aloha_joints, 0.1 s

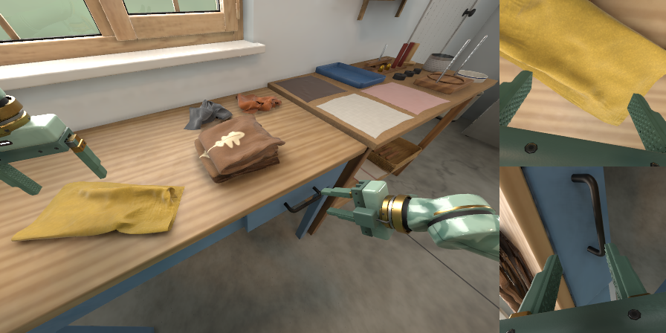R joints 74 74 -68 137 67 -44 -51, 521 -174 759, 52 58 -63, -49 -39 -77, 47. L joints 152 83 -110 123 -123 130 -159, 443 388 875, 0 0 -100, -45 89 0, 102. Torso joints 102. Base. Head 6 46. Camera 268 8 1129, 69 7 -72, 10 -100 0
[2.657, 1.450, -1.927, 2.143, -2.138, 2.269, -2.784, 0.93, 1.284, 1.290, -1.179, 2.389, 1.165, -0.766, -0.890, 0.42, 0.102, 0.000, 0.000, 0.000, 0.100, 0.799]

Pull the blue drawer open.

[2.633, 1.422, -1.917, 2.177, -2.097, 2.220, -2.835, 0.96, 1.196, 1.294, -1.193, 2.340, 1.030, -0.573, -1.005, 0.42, 0.102, 0.000, 0.000, 0.000, 0.101, 0.797]
